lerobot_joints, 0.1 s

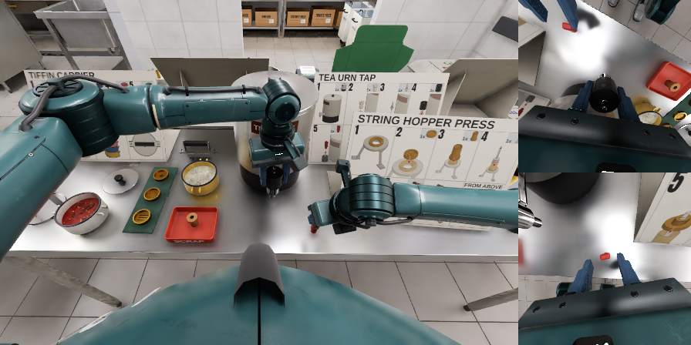R joints 64 52 -91 130 -137 76 71, 385 -155 90, 37 9 -92, 22 -98 0, 44. L joints 87 7 -95 82 88 -84 86, 455 -35 153, 0 0 -100, -19 98 0, 41. Torso joints 417. Base. Head 0 48. Camera 108 0 563, 67 0 -74, 0 -100 0
{"right_j1.pos": 63.9, "right_j2.pos": 52.4, "right_j3.pos": -90.8, "right_j4.pos": 130.1, "right_j5.pos": -137.3, "right_j6.pos": 75.6, "right_j7.pos": 70.5, "right_grip.pos": 40, "left_j1.pos": 86.7, "left_j2.pos": 7.2, "left_j3.pos": -95.0, "left_j4.pos": 82.0, "left_j5.pos": 87.7, "left_j6.pos": -84.1, "left_j7.pos": 86.1, "left_grip.pos": 38, "t1.pos": 417.0, "forward.pos": 0.0, "left.pos": 0.0, "turn_left.pos": 0.0, "pan.pos": 0.0, "tilt.pos": 48.0}

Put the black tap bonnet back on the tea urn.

{"right_j1.pos": 64.1, "right_j2.pos": 52.4, "right_j3.pos": -90.6, "right_j4.pos": 130.3, "right_j5.pos": -136.9, "right_j6.pos": 75.8, "right_j7.pos": 70.5, "right_grip.pos": 40, "left_j1.pos": 87.2, "left_j2.pos": 7.0, "left_j3.pos": -95.5, "left_j4.pos": 81.8, "left_j5.pos": 88.3, "left_j6.pos": -83.9, "left_j7.pos": 59.7, "left_grip.pos": 30, "t1.pos": 414.9, "forward.pos": -0.1, "left.pos": -0.2, "turn_left.pos": 0.0, "pan.pos": 0.0, "tilt.pos": 47.9}
